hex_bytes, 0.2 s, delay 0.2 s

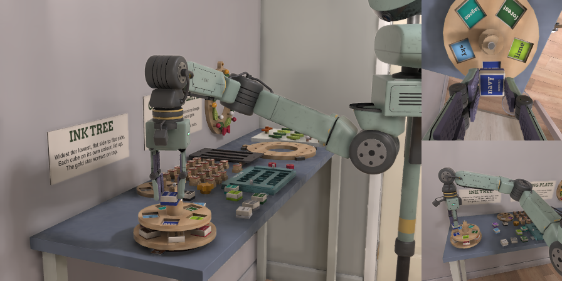R -87 316 1068, 1 100 1, 99 -1 -13, 33. Camera 450, 0 19 98, 100 0 0

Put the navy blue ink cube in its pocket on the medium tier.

80080581A800800800DA4
